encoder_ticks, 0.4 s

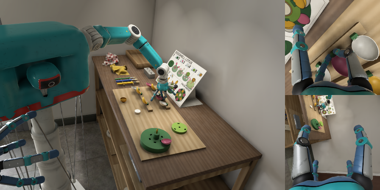R joints 79 70 -82 87 -3 60 154, 490 -176 429, -7 97 -24, 92 15 37, 126, tips 0 -73 123, 72 0 123, 0 72 123, -72 0 123. L joints -34 84 -10 79 -91 42 -47, 160 739 49, 7 13 -99, 89 -45 0, 9, tips 0 11 123, 86 0 116, 0 -11 123, -87 0 116. Torso joints 601. Base. Camera 863 -262 769, -58 64 -51, 71 70 8
2947,2847,1119,3040,2019,2732,3798,126,0,-73,123,72,0,123,0,72,123,-72,0,123,1666,3005,1930,2943,1017,2521,1516,9,0,11,123,86,0,116,0,-11,123,-87,0,116,601,0,0,2048

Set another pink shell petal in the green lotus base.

2947,2846,1119,3039,2019,2733,3798,126,0,-73,123,72,0,123,0,72,123,-72,0,123,1522,3109,2031,3040,1075,2493,1542,0,0,-8,111,79,0,121,0,17,102,-81,0,120,601,0,0,2048
